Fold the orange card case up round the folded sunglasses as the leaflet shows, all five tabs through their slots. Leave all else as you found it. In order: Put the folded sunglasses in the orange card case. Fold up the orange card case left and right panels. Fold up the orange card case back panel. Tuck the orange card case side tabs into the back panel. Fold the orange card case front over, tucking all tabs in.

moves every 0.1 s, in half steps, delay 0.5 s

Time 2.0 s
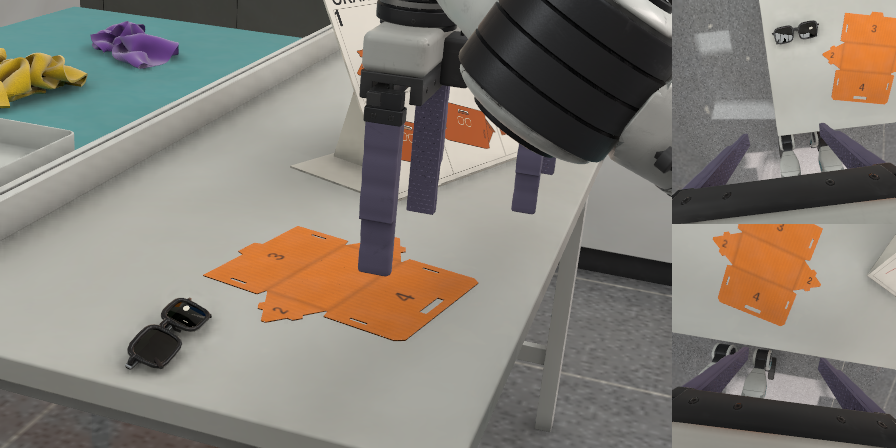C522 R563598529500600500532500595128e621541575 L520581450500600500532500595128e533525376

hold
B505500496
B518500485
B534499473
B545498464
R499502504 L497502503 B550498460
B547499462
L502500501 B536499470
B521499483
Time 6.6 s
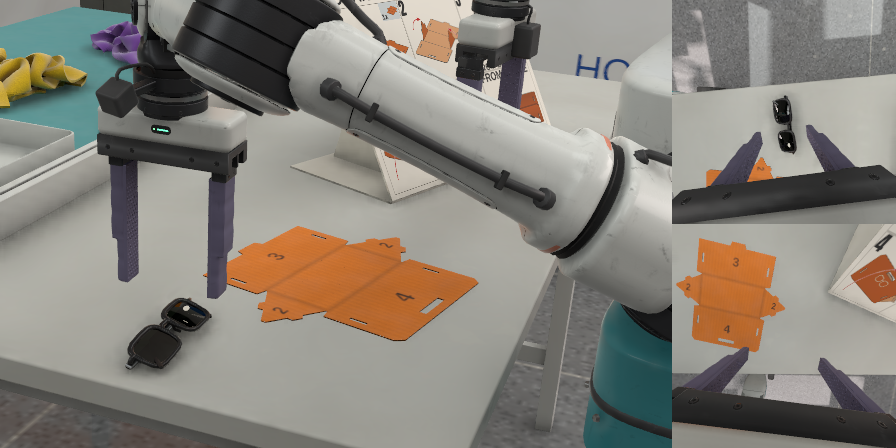C522 R551598550500600500547500588128e616541587 L470611485500600500404500529081e493533414

L500530500
L500528500
L500520500
L500512500
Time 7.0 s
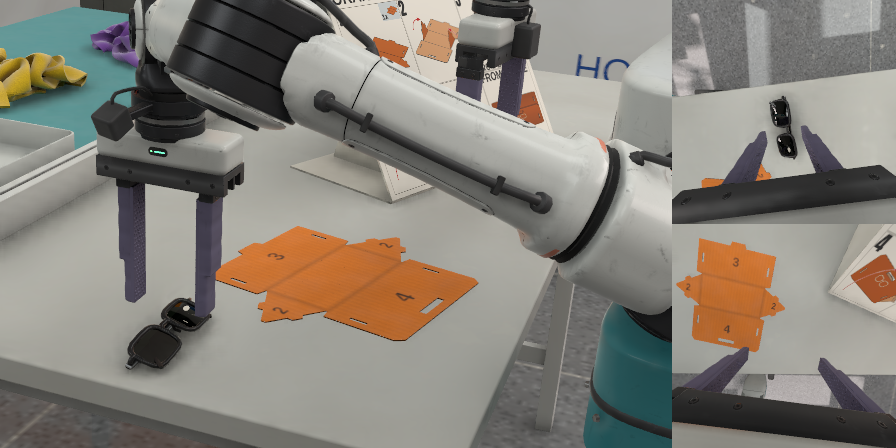C522 R551598550500600500547500588128e616541587 L469617485500600500405500532063e492537414

hold
hold
hold
L500500500500500500475
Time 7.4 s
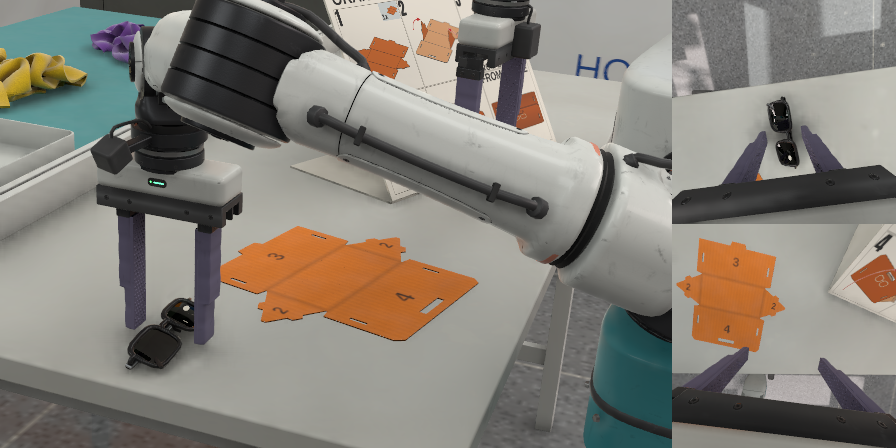C522 R551598550500600500547500588128e616541587 L469624485500600500406500533063e491540415

hold
hold
hold
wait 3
L500500500500500500495
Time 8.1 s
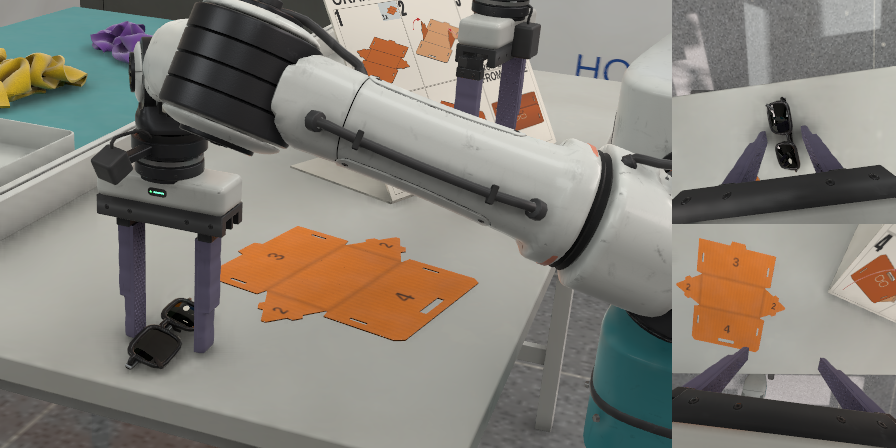C522 R551598550500600500547500588128e616541587 L469626485500600500406500533063e490541415

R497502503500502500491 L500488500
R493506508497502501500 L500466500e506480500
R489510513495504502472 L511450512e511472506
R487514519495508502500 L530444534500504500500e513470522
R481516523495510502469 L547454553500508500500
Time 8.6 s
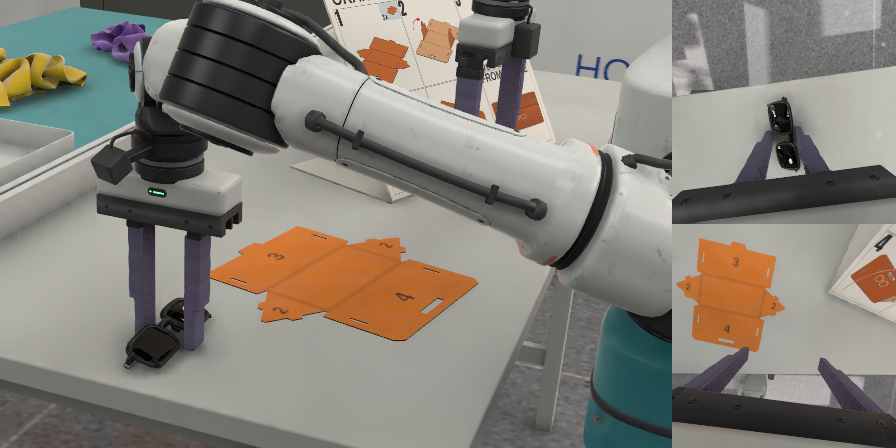C522 R551598550500600500547500588128e616541587 L469626485500600500406500533041e490541415

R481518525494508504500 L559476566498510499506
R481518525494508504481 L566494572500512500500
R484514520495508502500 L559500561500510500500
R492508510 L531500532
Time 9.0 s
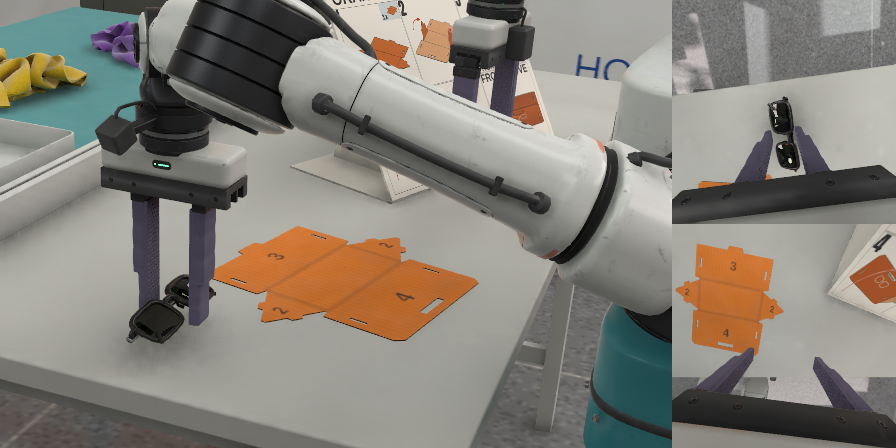C522 R550599552499600498548502587109e617542587 L470620486500600500406500533042e492537415

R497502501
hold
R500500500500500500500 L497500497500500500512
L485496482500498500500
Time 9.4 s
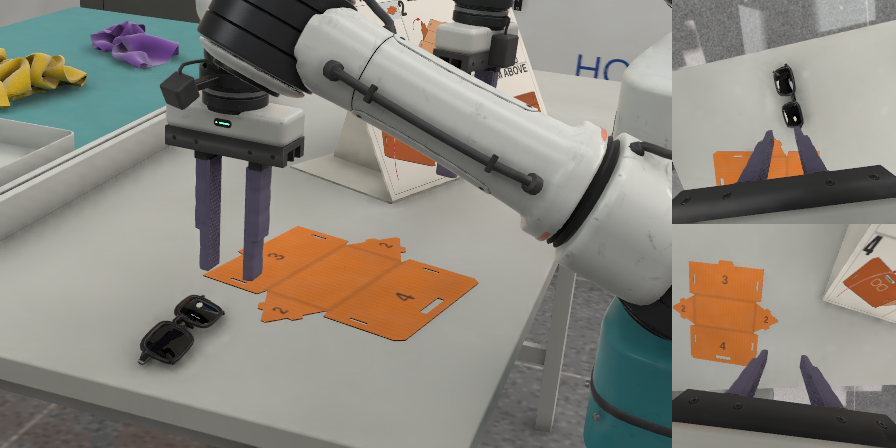C522 R546603558497600493555508583060e618545588 L484613501500600500409500541038e495534426

L468494465500494500522
L454492450500492500500
L449490446501492498510
L462492459501494498500
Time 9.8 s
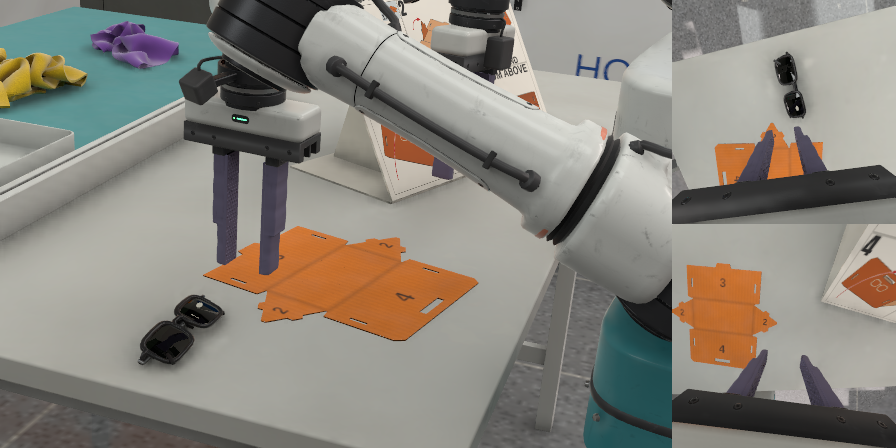C522 R545604558496600493556508583060e618546588 L486613503500600500409500542048e496534430

L479496476500496500500
L491498488
hold
hold
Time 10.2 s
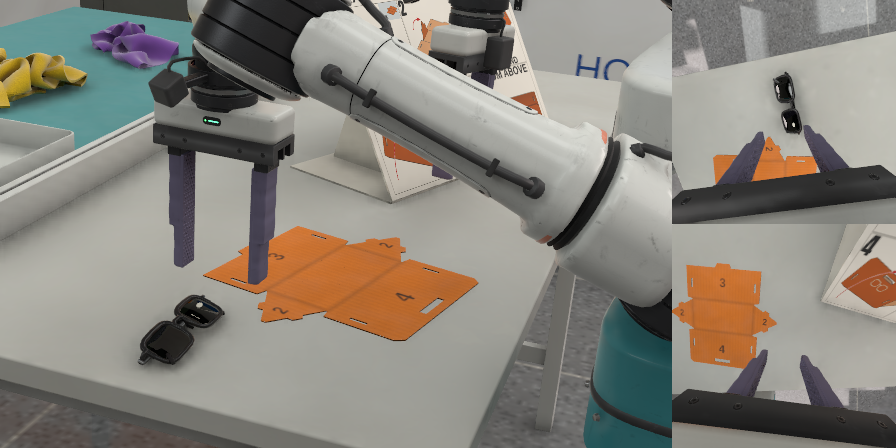C522 R545604559497600493556508583060e618546588 L480612496500600500408500538072e495534424

L500502500500500500488
L496508494500498500500
L491518488500494500481
L488528485500494500500
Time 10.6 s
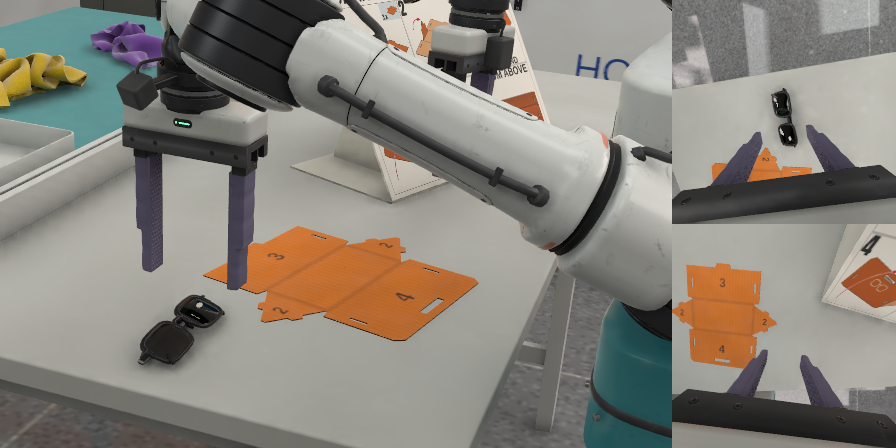C522 R545604559497600493556508583060e618546588 L474611490500600500406500535081e493534418

L489536488500496500500
L496540494
L499538497
L500532500
L500528500e499506504
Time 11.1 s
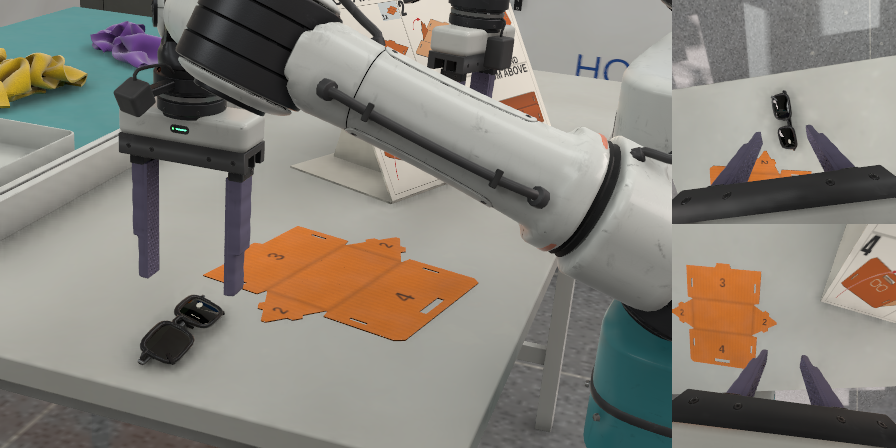C522 R545604559497600493556508583060e618546588 L473613489500600500406500533071e493535417

L500520500
L500512500
hold
hold
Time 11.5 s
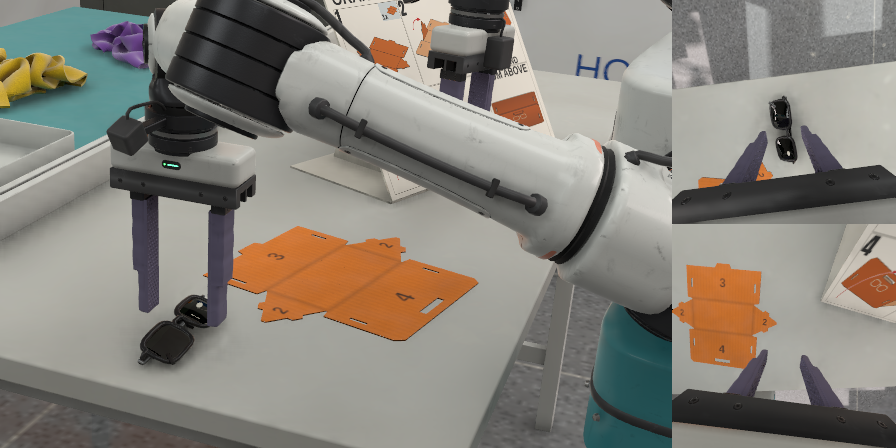C522 R545604559497600493556508583060e618546588 L472621487500600500405500532062e491538416

hold
L500500500500498500475
hold
hold
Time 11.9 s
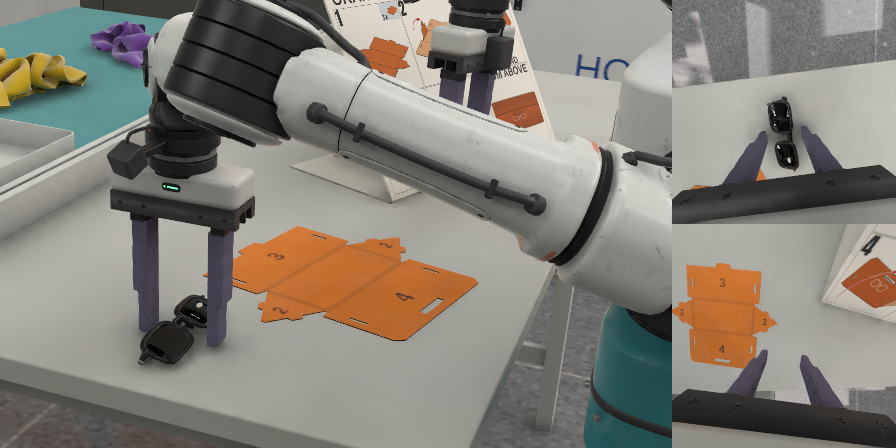C522 R545604559497600493556508583060e618546588 L472626487500600500405500532062e491540417

hold
hold
hold
hold
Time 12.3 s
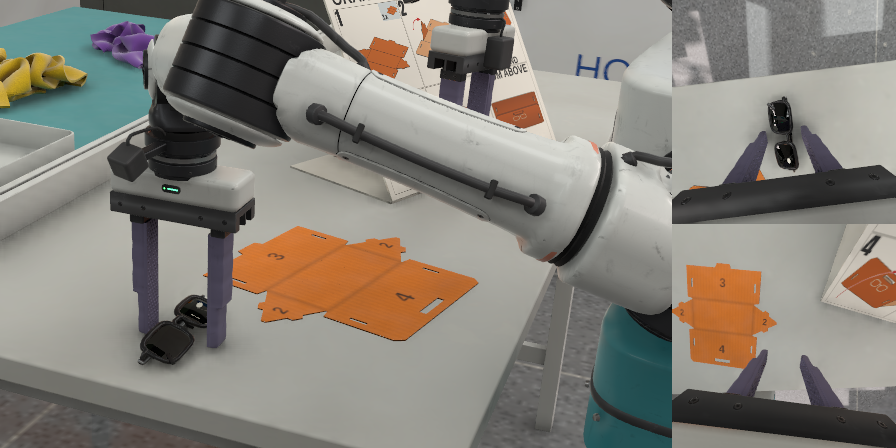C522 R545604559497600493556508583060e618546588 L472626487500600500405500531062e491540417

hold
R497502503500502500496 L502480501
R495504507497502501487 L503458503500502500500
R493506508497502501500 L517444519500504500500
R492508512497504501478 L535444538500506500500
R489510513497506501500 L550464556500510500500
R489510513497506503490 L561486568500510500500
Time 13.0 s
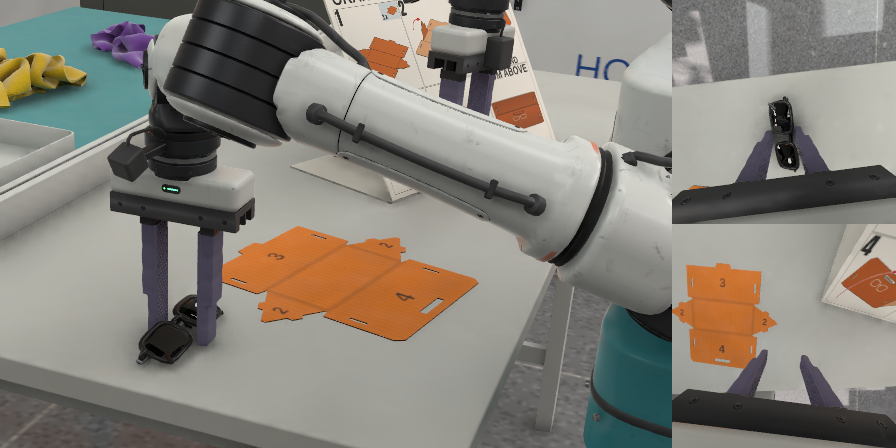C522 R545604559497600493556508583060e618546588 L472626487500600500405500531041e491540417

R490510511497504503500 L564498571500510500500
R492508512497504501491 L564500571500512500500e524496564
R490508511497506501500 L564498571500512500500e528496565
R490510511497506503491 L564498571502512501500e529502563
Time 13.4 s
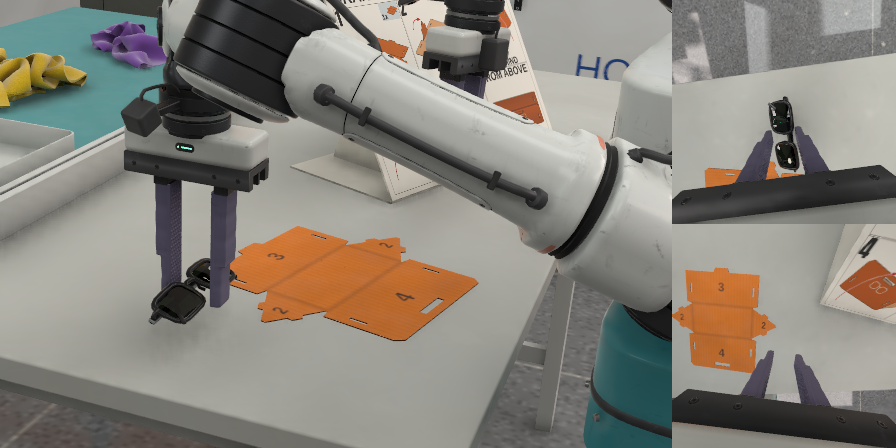C522 R543605560496600491557510581038e618547588 L476615491500600500406500533041e493535419

R489510513497504503500 L564500571502512501500e530506564
R489508513497504501497 L563504569501512498500e535510563
R490508511497504501500 L555512560501510498500
R493508508497504501495 L543524547502508501500
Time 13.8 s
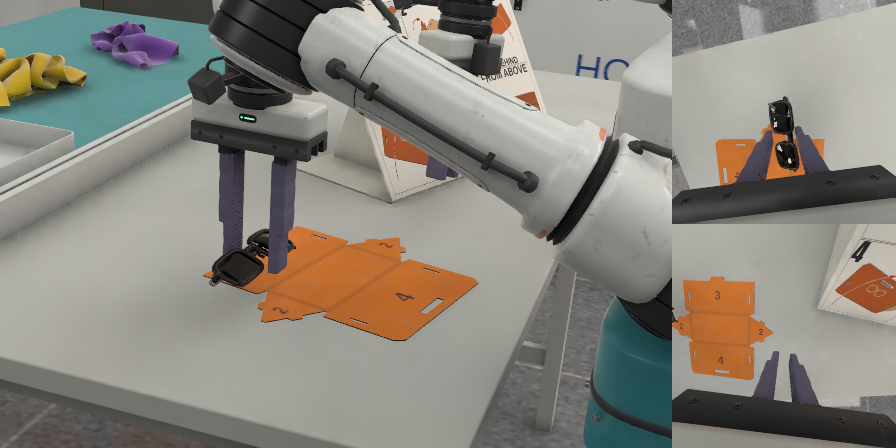C522 R541607563494599489560512579019e618548589 L490613507500600500409500541041e497534433

R495504507497504501500 L524526528
R497502503 L507522509
R497500501 L500514500
hold
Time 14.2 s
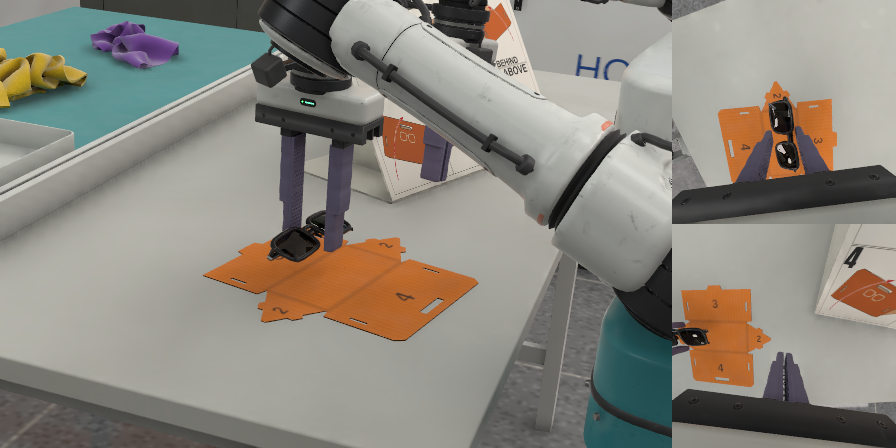C522 R539609566492599487563515576003e618549589 L504613522500600500413500550041e505535448

hold
hold
L496514499
L495528496
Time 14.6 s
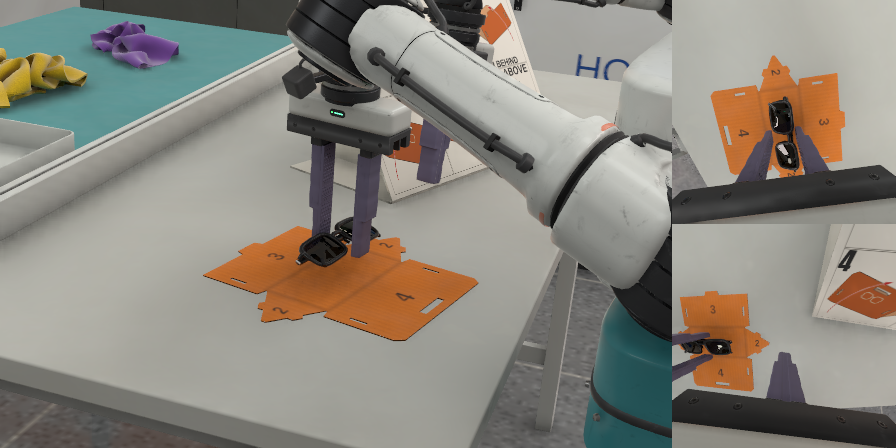C522 R538610568491598485565517574000e618550589 L510618529500600500415500553041e509539454

L497530497
L498522499
L500512500
L500504500
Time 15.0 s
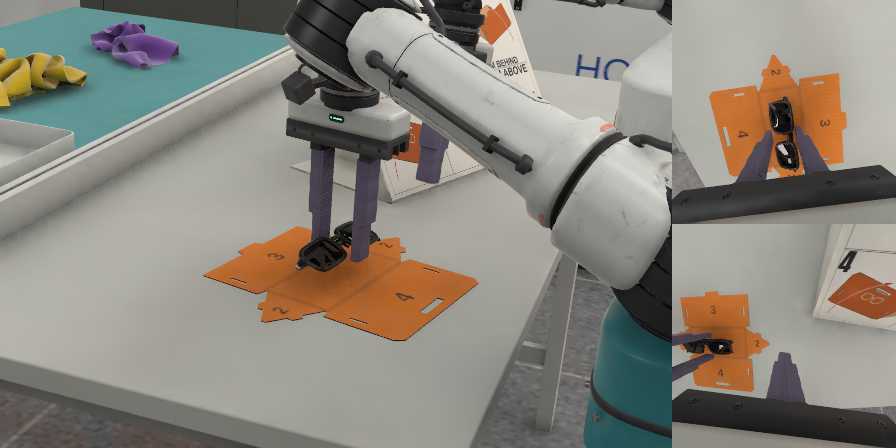C522 R538610568491599485565517574000e618550589 L510619529500600500415500553041e508539454

hold
hold
L500500500498500499522
hold
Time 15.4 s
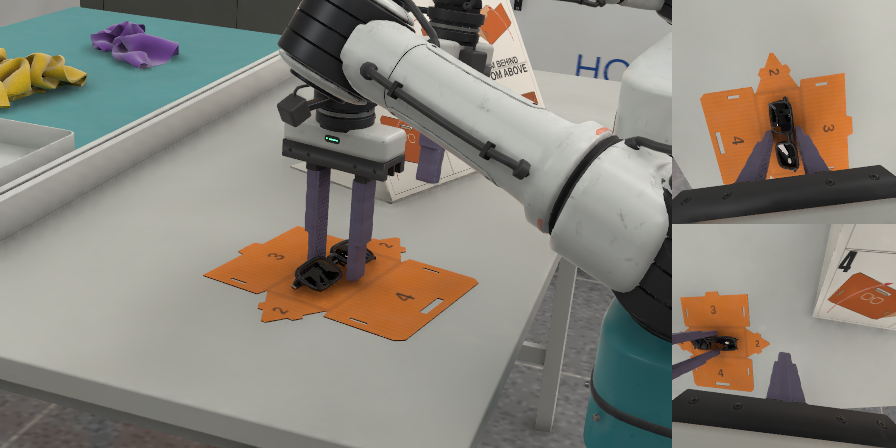C522 R538610568491599485565517574000e618550589 L510625528500600500415500553041e507542454

hold
hold
hold
hold
R498502499 L500488500
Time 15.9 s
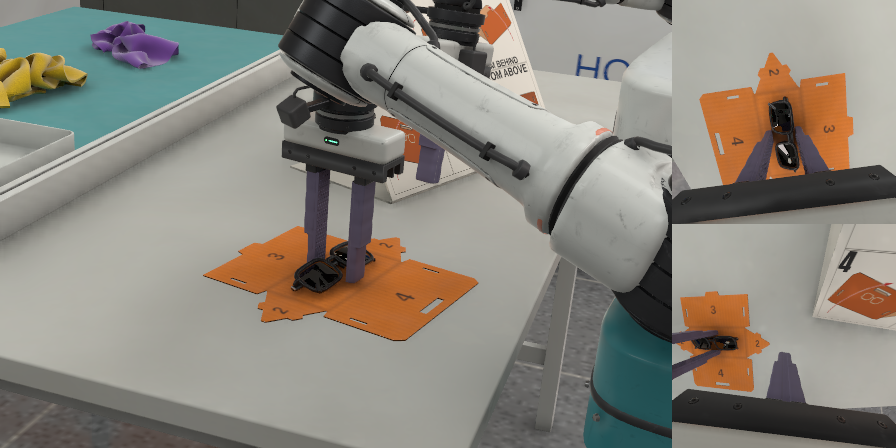C522 R538610568491599485565517574000e618550589 L510625528500600500415500553041e507542455

R497504497502498501500 L500468500
R497508497504496499500 L494456492502512501493
R495510496505496498500 L485458476500530500500
R493512495505494498500 L475470462500546500487
R494514494505494498500 L474486455500554500500
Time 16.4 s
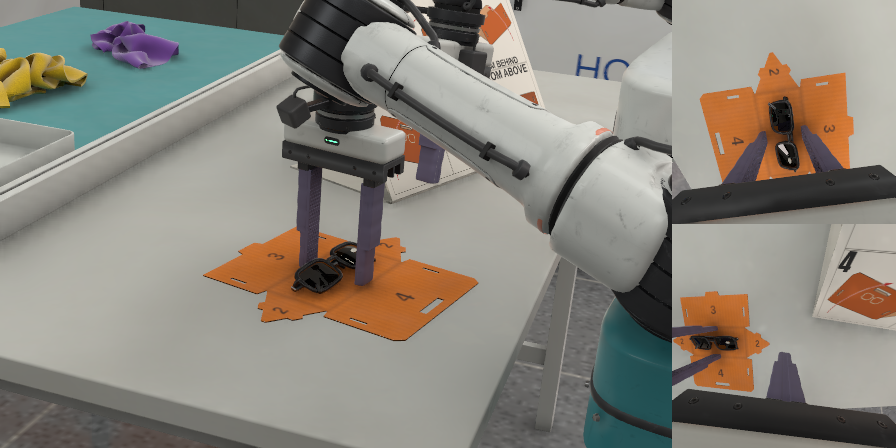C522 R538610568491599485565517574000e618550589 L510625528500600499415500553063e507542455

R494514494505496498500 L472494452500558500491
R493512495505496498500 L471498451498560499500
R493512495505494498500 L470500453498560499490
R493512495505494498500 L472504454498558499500e479502457
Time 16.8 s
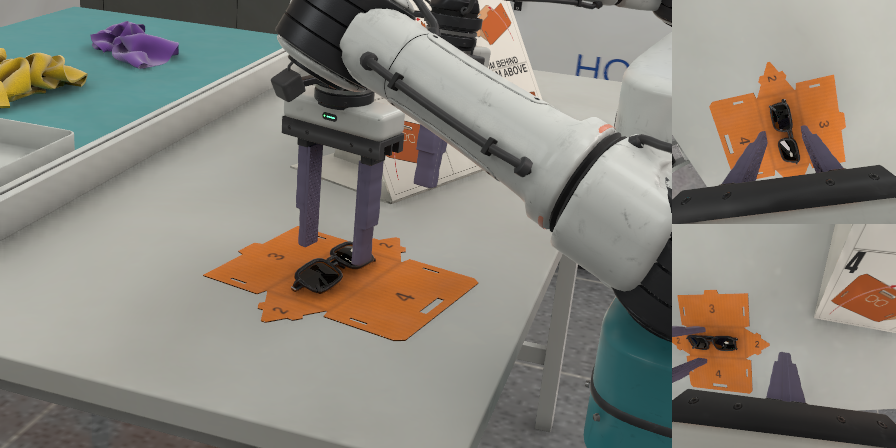C522 R537612567492599488563515576000e616550589 L508617526500600500421500562056e506538451

R492512493505494498500 L472508454498558499491
R491512495505494498500 L474510455500560500500
R493512495505494498500 L476514455500560500491
R494512494505496498500 L475514457498558499500
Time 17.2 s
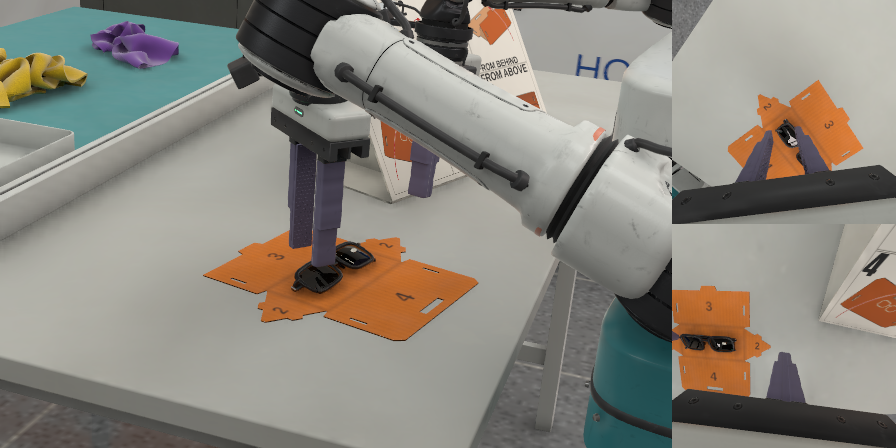C522 R535615566494599491561510579000e612549589 L502615515500600500455499589041e499538441

R494512494505496498500 L476514460498556499494
R493512495505494498500 L477514462500552500500
R495508496505496498500 L483512471500540500495
R497504497503498499500 L490508481500526500500
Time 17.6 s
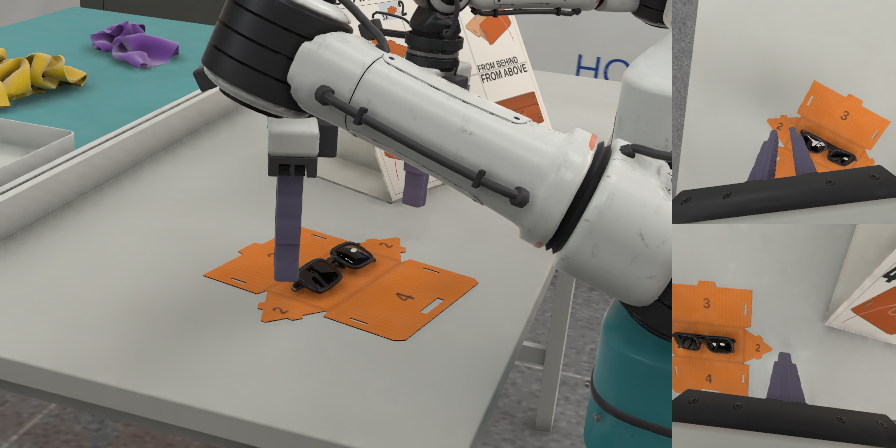C522 R533617565497600495557506582000e608549588 L495617505500600500500500600022e494539430

R500504500 L493504491499514502500
hold
hold
hold
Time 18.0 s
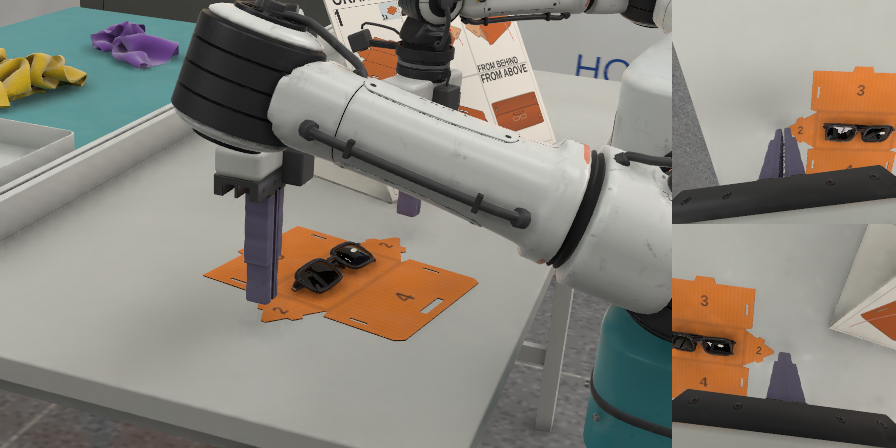C522 R532620563499600499554502584000e604549587 L490620496500600500541500591004e491543421

R501512498503500499500 L501512503498502499500
R499524496503502497500 L502524505496502501500e502504518
R499526496 L502528505e502504513
R497520497 L502520505
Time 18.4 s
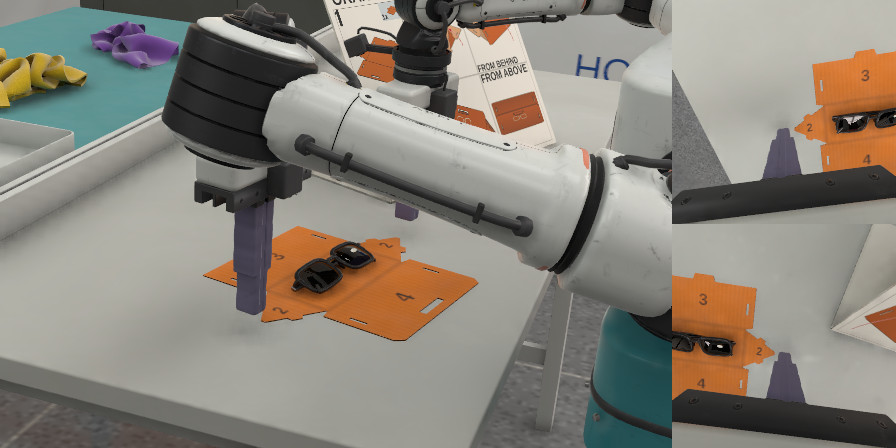C522 R532621563500600500553500585000e603549587 L488621494500600500553500585000e490544419

R496514494 L503514503
R496510494 L504510508
R496506492 L505506510
R494506487500500500500e491494497 L508506513
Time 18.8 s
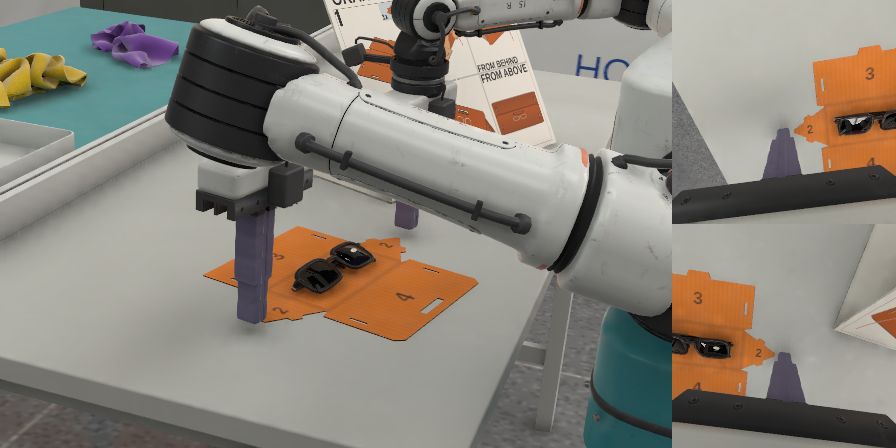C522 R532624562501600501554498584000e602550587 L488624494499600498554502584000e490545421

R494504487e491490495
Re496500499 L506504508
R498502495 L504502506
R498500495 L504500506
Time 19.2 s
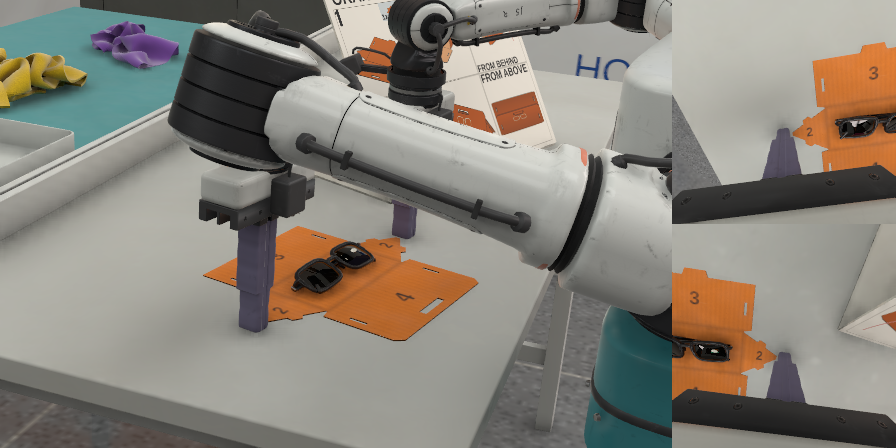C522 R531627562501600502554498584000e600551587 L489626495499600498553502585000e490546422

R498494495 L504494506
R496486494 L506488508
R494478492 L506478508
R493474489 L507472509
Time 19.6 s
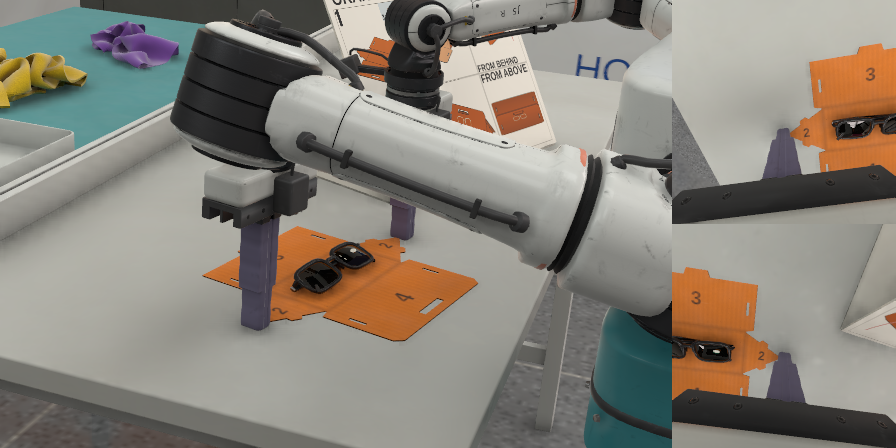C522 R531627561502600503554497584000e599550586 L489626496499600497553503585000e491546424

R492472487 L510470514
R492472487 L509474516
R496488492 L506490508
R501510503 L499512497
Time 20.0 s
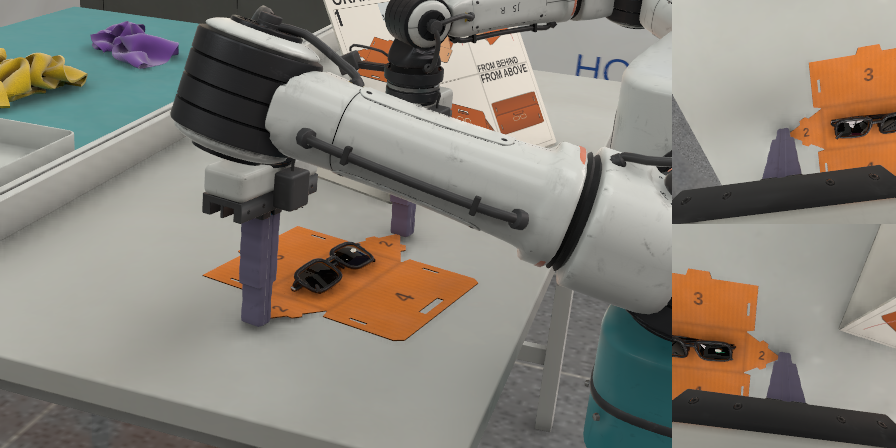C522 R531625561502600503554497584000e599549586 L489625496499600497553503585000e491545424

R508532513 L494532487
R510542519 L490542481
R508528513 L492528487
R502508505
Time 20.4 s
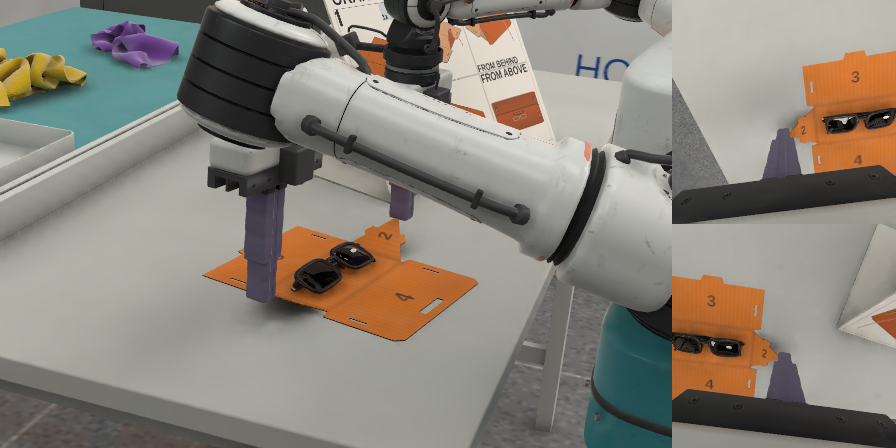C522 R530619559502600503554497584000e598547585 L490619498499600497553503585000e492543425

R502500501 L498500499
hold
L500500500
R497500497500498500500 L503500503
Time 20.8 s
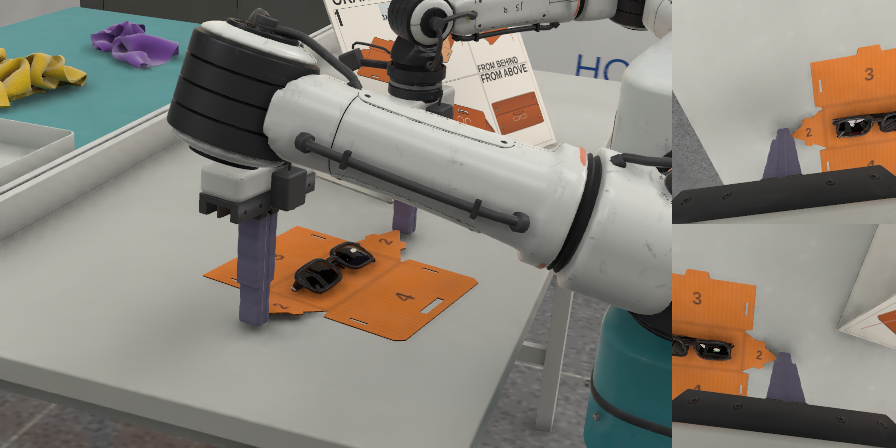C522 R531625562501600502554498584000e600550586 L489625495499600498554502584000e490545422

R496502494 L506500506500498500500
R494502494 L507500509
R494502494 L507500509
R496502494 L504502506
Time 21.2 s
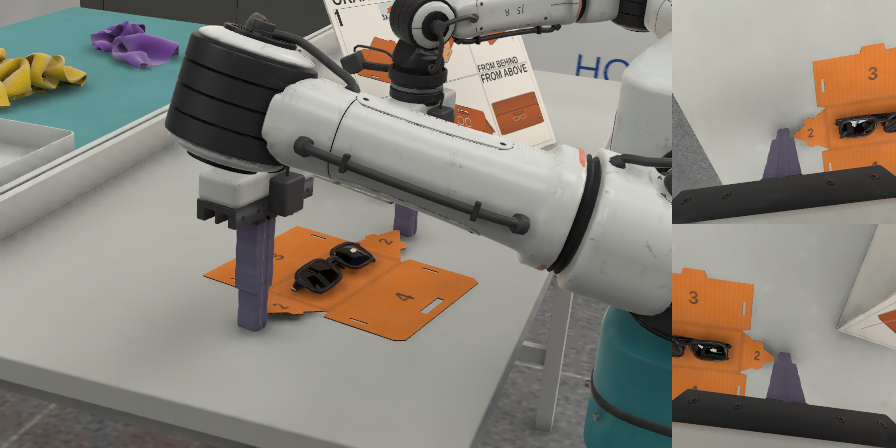C522 R532626562501600502554498584000e601551587 L488626495499600498554502584000e490546422

R498500495 L502502505
R498498493 L504498506
R496494492497498501500 L504494506504500499500
R494488492492498506500e512494502 L506488508510500495500
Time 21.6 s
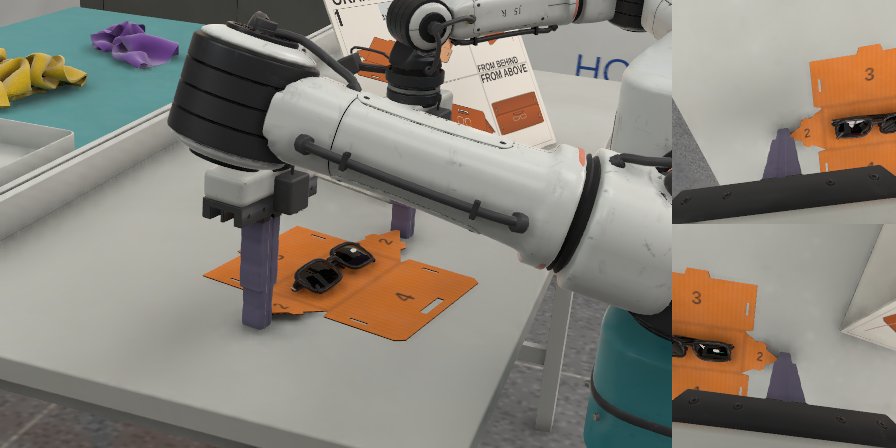C522 R531626561501600502553498585000e600551586 L490626496499600498553502585000e490546423

R493482489486500510500 L507482511516500491500
R492480487481500512500 L510480514519502488500
R491478484478500513500 L511480517522502487500
R488478479476500515500 L514478520524500485500e494506462
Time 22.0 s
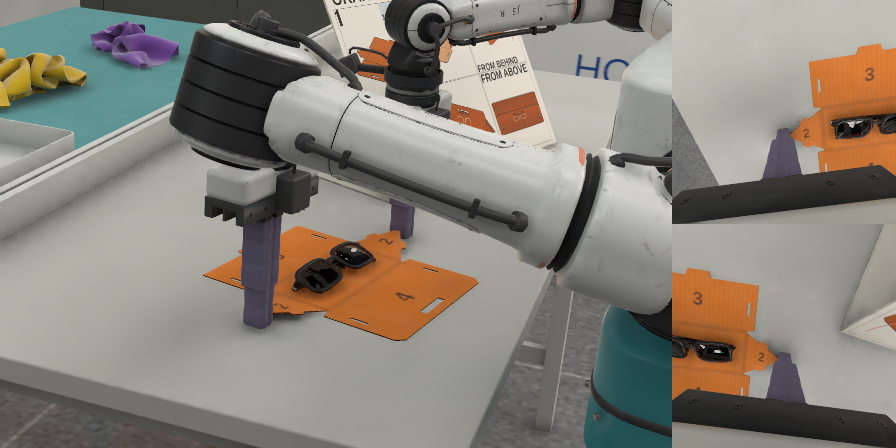C522 R530626561501600502553497585000e599550586 L490626496499600498553502585000e490546424

R485478476473498516500 L515478522527500484500
R484482473473498516500 L518482528527500484500
R483482475476500515500 L516484527524500485500
R486482474484500509500 L517482525514500490500
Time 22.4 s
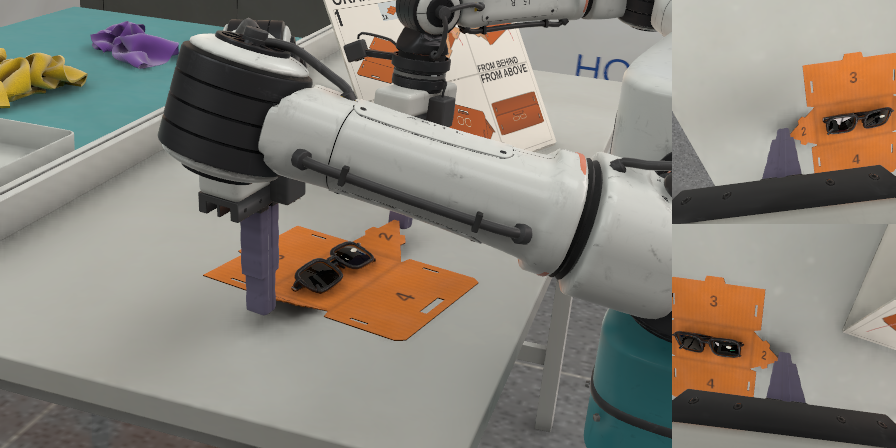C522 R529622559494599492553510584000e604550587 L491622498505599509552490585000e489547418

R486486474 L515486524506500496500
R484492473 L514490526
R483494475 L516496527
R485498476 L515498524
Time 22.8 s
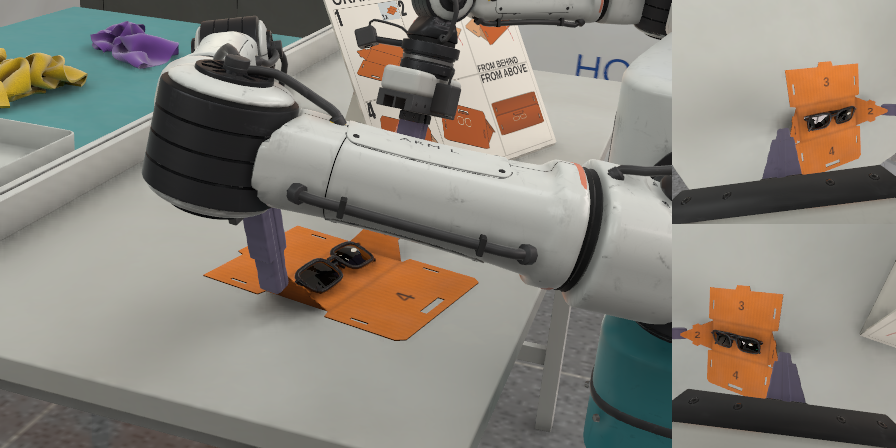C522 R527618555484596475550529581000e610553589 L494618502515595525550470581000e488549410

R487502478 L513502522
R490504481e488496498 L511504517
R493504489e494492498 L507504511
R498502495 L502502505
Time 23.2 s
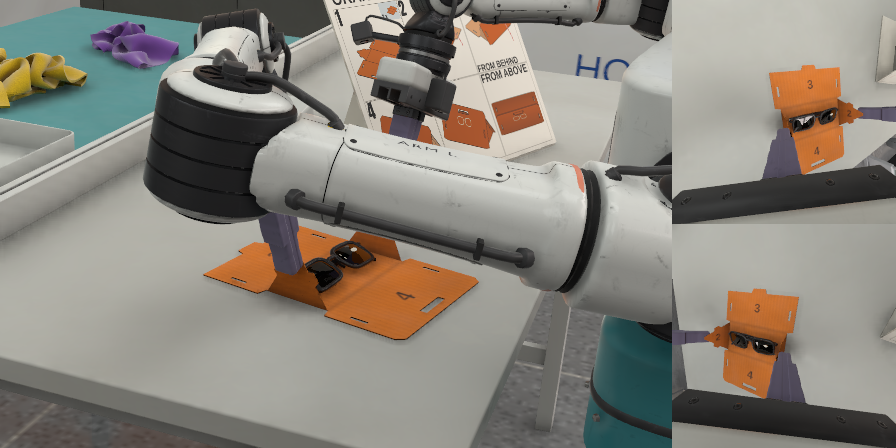C522 R523615549481593469549537579000e609554589 L497615508520593532549462579000e488551411

hold
hold
hold
R505496510503500499500 L493496489497500503500
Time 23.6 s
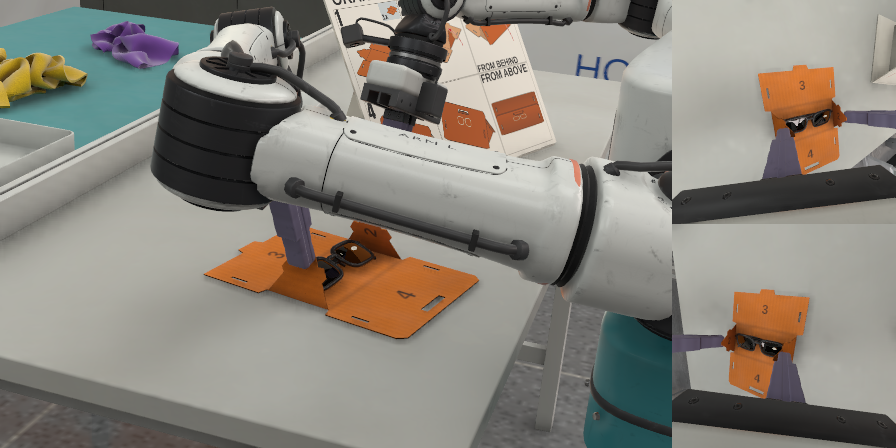C522 R520615545481593469549537579000e605553588 L500615512520593532549462579000e488550416

R513494522506500496500 L487494478492500506500
R523494538513500494500 L479494463487500508500
R531496551519502490500 L471494449482498509500
R536492560518510485500 L464490440480490508500e505470485
